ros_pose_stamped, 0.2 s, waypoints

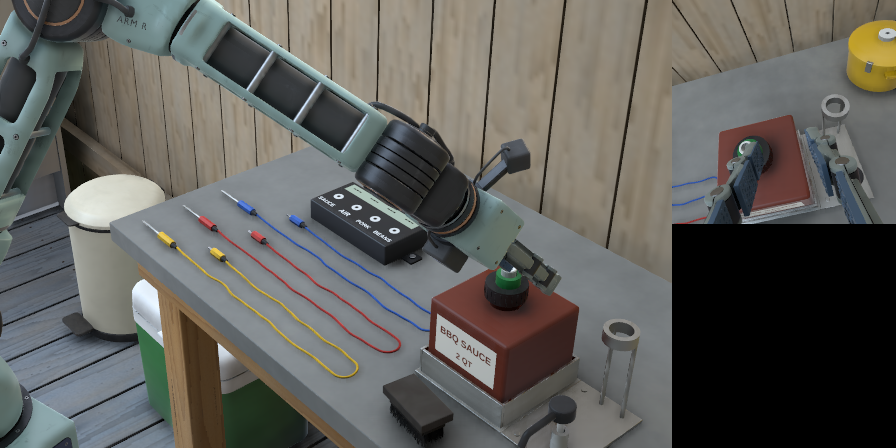R 478 -446 216, 68 -17 -71, -25 -97 0, 48. Base. Camera -430 -840 879, 69 50 -53, 58 -81 0
pose: {position: {x: 0.4777, y: -0.4462, z: 0.2161}, orientation: {x: 0.918, y: -0.115, z: 0.378, w: 0.045}}
gripper: {position: 0.0481}
base: {forward: 0.0000, left: 0.0000, turn_left: 0.000}

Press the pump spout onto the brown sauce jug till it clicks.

pose: {position: {x: 0.4538, y: -0.4867, z: 0.2071}, orientation: {x: 0.910, y: -0.110, z: 0.398, w: 0.047}}
gripper: {position: 0.0512}
